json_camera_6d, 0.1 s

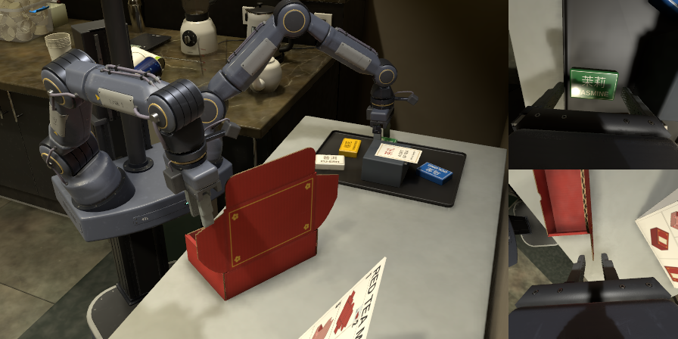R -95 81 952, 12 81 57, 58 41 -70, 30. L 393 -84 1616, 11 87 48, -42 48 -77, 110. Base. Camera 796, -3 -86 -51
{"right": {"position": [-0.095, 0.081, 0.952], "rotation": [0.802, -0.420, 0.424, 0.585, 0.407, -0.702], "gripper": 0.030}, "left": {"position": [0.393, -0.084, 1.616], "rotation": [0.903, 0.118, -0.413, -0.416, 0.476, -0.774], "gripper": 0.110}, "base": [0.000, 0.000, 0.000]}

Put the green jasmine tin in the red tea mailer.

{"right": {"position": [-0.095, 0.081, 0.952], "rotation": [0.802, -0.421, 0.424, 0.585, 0.407, -0.702], "gripper": 0.030}, "left": {"position": [0.393, -0.084, 1.616], "rotation": [0.903, 0.116, -0.414, -0.416, 0.477, -0.774], "gripper": 0.079}, "base": [0.000, 0.000, 0.000]}
